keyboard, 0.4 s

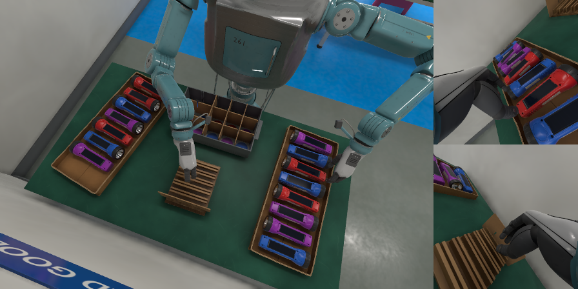R -55 736 196, 1 97 -25, 10 -25 -96, 14, tips 15 32 124, 21 61 125, 4 61 125. L 448 757 205, -1 100 0, 36 0 93, 27, tips 15 -18 124, 15 -76 125, 6 -44 74. Base. Camera 1642, 4 93 38, 100 -5 0

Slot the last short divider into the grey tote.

R> a15 f2 s60 k1 e16 l1
